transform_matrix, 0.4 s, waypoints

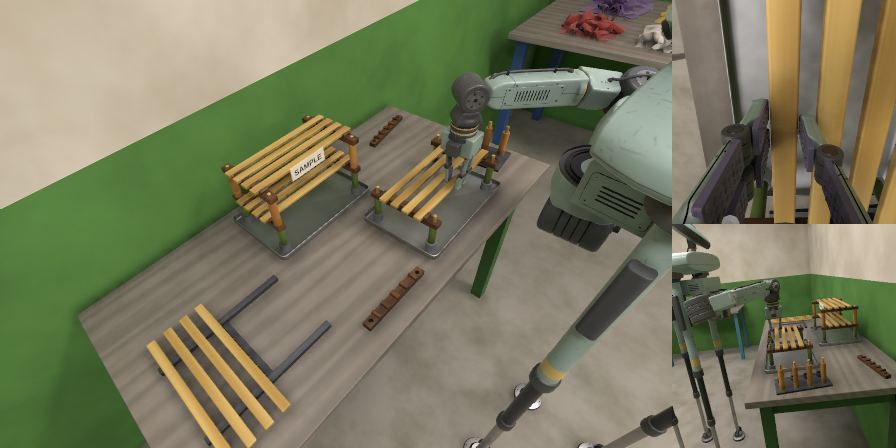R 544 -67 888, 0 0 -100, 99 15 0, 24. Base. Camera 99 607 1552, 58 -36 -73, -61 -78 -10
matrix: -0.148 0.989 0.003 0.544 0.989 0.148 0.001 -0.067 0.001 0.003 -1.000 0.888; gripper: 0.024
base: 0.000 0.000 0.000

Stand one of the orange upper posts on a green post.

matrix: -0.059 0.998 0.000 0.554 0.998 0.059 0.003 -0.094 0.003 0.001 -1.000 0.921; gripper: 0.035
